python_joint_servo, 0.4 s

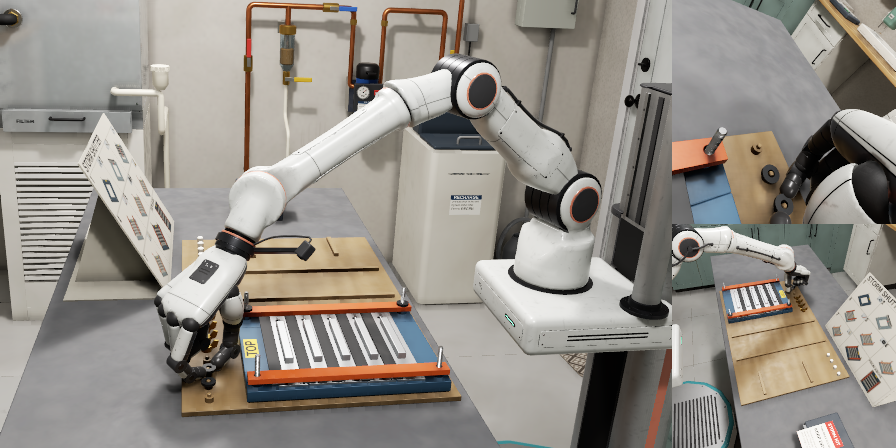R joints -18 44 75 19 34 -53, 773 299 9, 0 0 -100, 76 65 0, 7, tips 24 44 154, 26 82 156, 9 62 92, -14 58 83, -30 58 75. Torso joints 475. Base. Camera 796 1361 645, -19 -92 -34, -98 18 5
arm.servo_j([-0.306, 0.765, 1.304, 0.340, 0.597, -0.922])
arm.gripper.move(0.007)
arm.move_thumb(0.024, 0.044, 0.154)
arm.move_index(0.026, 0.082, 0.156)
arm.move_middle(0.009, 0.062, 0.092)
arm.move_ring(-0.014, 0.058, 0.083)
arm.move_little(-0.030, 0.058, 0.075)
torso.move(0.475)
base.move(0.000, 0.000, 0.000)

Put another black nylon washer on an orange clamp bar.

arm.servo_j([-0.307, 0.765, 1.192, 0.369, 0.897, -1.316])
arm.gripper.move(0.000)
arm.move_thumb(0.025, 0.048, 0.153)
arm.move_index(0.027, 0.078, 0.154)
arm.move_middle(0.009, 0.064, 0.090)
arm.move_ring(-0.014, 0.060, 0.081)
arm.move_little(-0.030, 0.059, 0.074)
